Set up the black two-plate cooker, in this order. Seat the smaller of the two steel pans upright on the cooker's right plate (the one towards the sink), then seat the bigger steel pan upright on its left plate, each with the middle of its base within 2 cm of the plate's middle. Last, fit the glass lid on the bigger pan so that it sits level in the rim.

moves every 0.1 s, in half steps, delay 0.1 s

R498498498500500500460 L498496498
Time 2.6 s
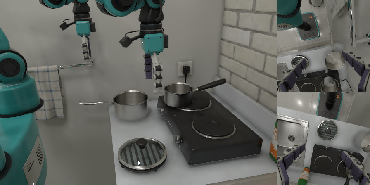C523 R508566415500600500483500599116e422466366 L444561484500600500483500599116e362465425

R499498508500500500460
R504502522500500500460
R507506543500498498460
R513510565501494496460
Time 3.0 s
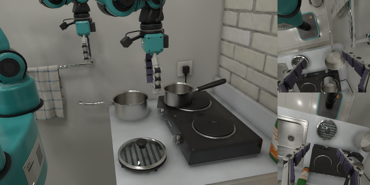C523 R508567417500600500483500599080e423466367 L443561484500600500483500599116e362465425

R517514588503490493467
R522518606503486491500 L498498498
R524522618502482489500
R525522622504480487500
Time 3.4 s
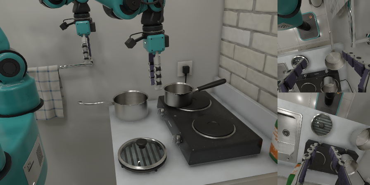C523 R512570433504600501477500597042e428469374 L444561484500600500483500599116e362465425

R525522622504478487500
R525522622506478487500
R527522621504480487500
R527522623504480487500
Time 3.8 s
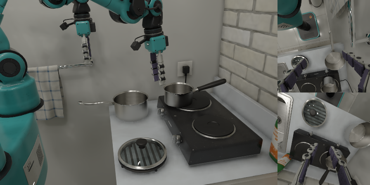C523 R516574455510599503465501594042e434476385 L444561484500600500483500599116e362465425

R527522623504480487500
R525522624506478487500
R527522621506478487500
R527526619506478485500
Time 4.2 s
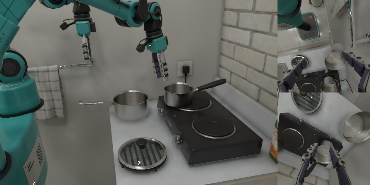C523 R521579477517598506453502588042e440486397 L444561484500600500483500599116e361465425

R527530611504482487500
R525534597504486489500
R521534574503490493500
R517532550503494495500
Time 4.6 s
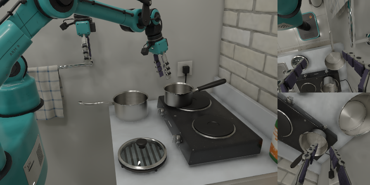C523 R525585497522597510445504583042e444499408 L444561484500600500483500599116e361465425

R511526529
R509520515
R505512505
R502506502
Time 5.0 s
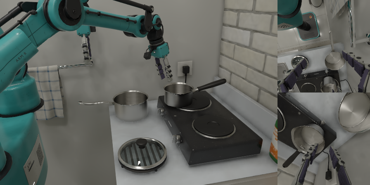C523 R527590503523597511443504582042e446508413 L444561484500600500483500599116e361465425

hold
hold
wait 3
R497494496
R497492494
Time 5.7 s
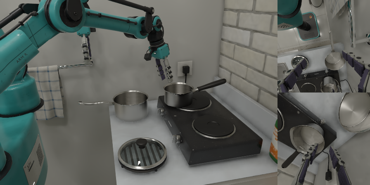C523 R528591503523597511443504582042e447509414 L444561484500600500483500599116e361465425

hold
hold
hold
R502510500
R504528501
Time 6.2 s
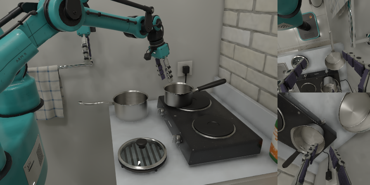C523 R528590502523597511443504582042e447509413 L444561484500600500483500599116e361465425

R511550502
R515564504
R515564506
R513556504
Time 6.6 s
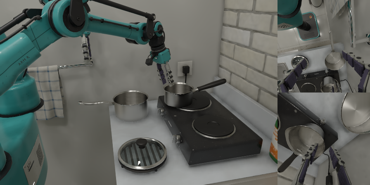C523 R529598503523597511443504582042e449514415 L444561484500600500483500599116e361465425

R509542503
R506530501
R504516499
hold
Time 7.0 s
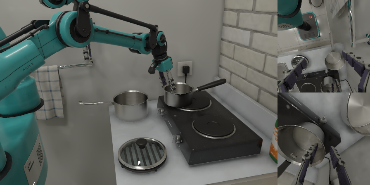C523 R532607504523597511443504582042e451521417 L444561484500600500483500599116e361465425

hold
R498496498500500500460
R498496498500500500460
R498496498500500500460
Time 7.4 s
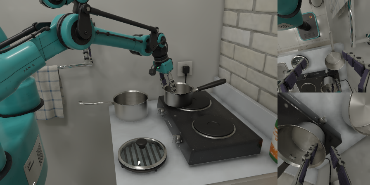C523 R532609504523597511443504582041e451522417 L444561484500600500483500599116e361465425

hold
hold
R497496496
R497494496
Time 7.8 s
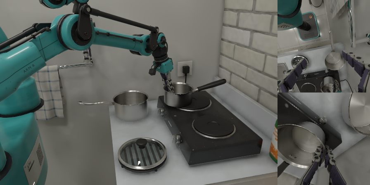C523 R532608505524597511443505582005e451522417 L444561484500600500483500599116e361465425

R497484496
R498472498
R499460496
R497456496
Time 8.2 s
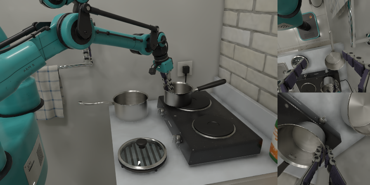C523 R532607505523597512443503582005e451521417 L444561484500600500483500599116e361465425

R497456496
R498462498
R498474498
hold
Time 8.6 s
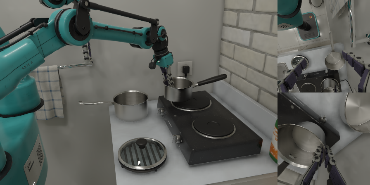C523 R532601504523597512443503582005e450519416 L444561484500600500483500599116e361465425

hold
R497494496497500496500
hold
hold
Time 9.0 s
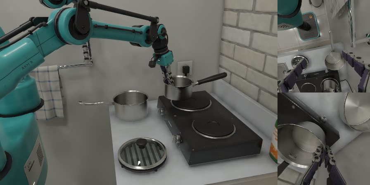C523 R532600505523597512443503582005e450518416 L444561484500600500483500599116e361465425

R503494483
R509494468500496498500
R517494444500490498500
R521492423498482498500
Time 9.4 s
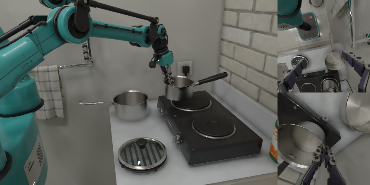C523 R533600503523597511443504582005e450516415 L444561484500600500483500599116e361465425

R524492403498474498500
R525494388496466499500
R528494380498462498500
R531494375496462499500
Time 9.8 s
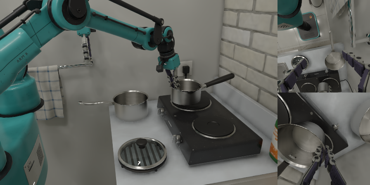C523 R537600488522596515431504572005e452506407 L444561484500600500483500599116e361465425

R531494375498462498500
R531494375497462496500
R532496377497462496500
R532498381497464496500
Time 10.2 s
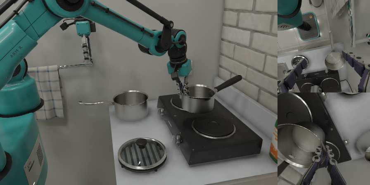C523 R544600467518596519416505554005e455498395 L444561484500600500483500599116e361465425

R530508393498470498500
R527518410498480498500
R520526438498490498500
R512530463
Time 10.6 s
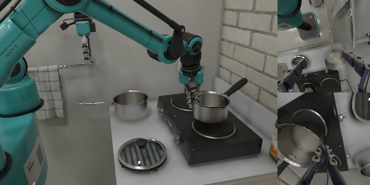C523 R550602448514597522407505537005e458495387 L444561484500600500483500599116e361465425

R503526483
R501522492500500498536
R499512494
hold
